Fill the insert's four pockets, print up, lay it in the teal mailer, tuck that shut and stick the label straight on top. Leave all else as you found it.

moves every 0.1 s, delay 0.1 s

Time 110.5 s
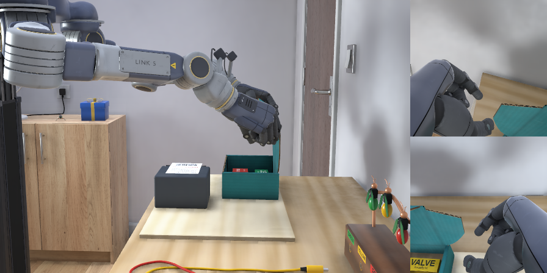C509 R531545515523577559594500465018t515523624i515570626m507543574r490540566l479539560e429500450 L546544604529567432408500460018t515476625i516430625m506457574r490460566l479461559e448517681

R509498500509515496500
R510498501508514496500
R508498501505510496500
R504499501502505498500
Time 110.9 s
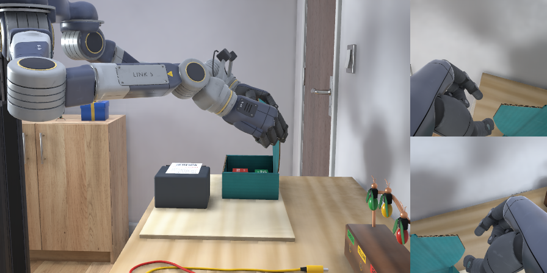C509 R536544515540568562584500446018t515523624i515570626m507543574r490540566l479539560e428513453 L546544604529567432408500460018t515476625i516430625m506457574r490460566l479461559e448517681

hold
hold
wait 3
L499500499
hold
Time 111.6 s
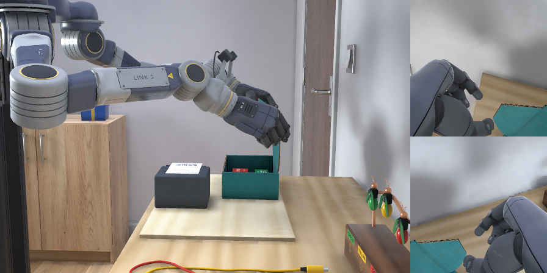C509 R537544515542567561583500444018t515523624i515570626m507543574r490540566l479539560e429516455 L546544604529567432408500460018t515476625i516430625m506457574r490460566l479461559e448517681

L499500500
L499500500
hold
Rt500504500i500496500 L499500499t500497500i500503500
R501501505500499500500t500505499i500494499l500500499e505498501 L500501495500501500500t500493499i500504499
R503504510t500503500i500497500e509500504 L502503490500502499500t500497500i500502500
